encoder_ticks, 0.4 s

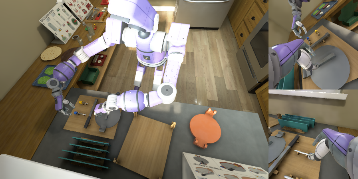R joints 66 59 -30 65 102 -60 -17, 565 -394 838, -7 48 -87, 99 15 0, 23, tips 15 21 124, 15 73 125, 6 44 74, -10 40 66. L joints 107 8 -93 79 82 -46 -13, 509 -157 842, 7 1 -100, -15 99 0, 31, tips 15 -24 124, 21 -69 125, 4 -70 125, -12 -70 122. Torso joints 386. Base. Camera 750 207 1654, -50 -24 -83, -34 94 -7
2793,2721,1705,2787,3211,1364,1853,23,15,21,124,15,73,125,6,44,74,-10,40,66,3268,2142,985,2949,2985,1528,1904,31,15,-24,124,21,-69,125,4,-70,125,-12,-70,122,386,0,0,2048

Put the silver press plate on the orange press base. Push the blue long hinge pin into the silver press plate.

2777,2706,1707,2768,3216,1374,1830,22,15,21,124,15,73,125,6,44,74,-10,40,65,3255,2140,962,2940,2978,1557,1901,31,15,-23,125,21,-69,126,4,-69,125,-12,-71,122,385,0,0,2048
